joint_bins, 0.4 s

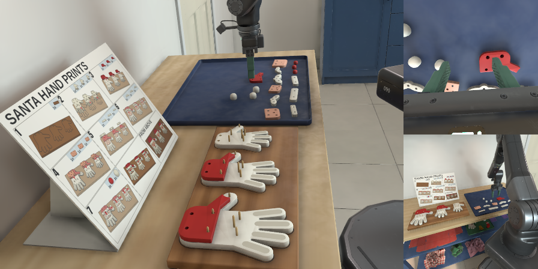R joints 38 55 79 0 46 -21, 453 -385 55, 0 1 -100, -29 -96 -1, 69. Torso joints 455. Base. Camera 837 841 497, -14 -88 -46, -97 21 -10

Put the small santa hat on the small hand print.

143 136 119 127 127 112 159 128 128 128 128
